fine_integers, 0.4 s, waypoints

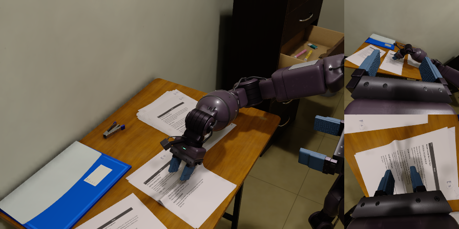R 874 -137 828, 43 27 -86, 53 -85 0, 40. L 648 137 1148, 69 -72 -7, -71 -69 15, 94. Camera 1065 647 1674, -17 -78 -61, -97 23 -2
87384,-13745,82828,-27885,-7976,-7540,3969,64799,13701,114778,18257,-6186,15969,9400

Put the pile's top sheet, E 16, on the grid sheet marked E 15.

85992,-14680,90078,-27864,-7975,-7529,3969,64784,13695,114782,18258,-6187,15969,9400
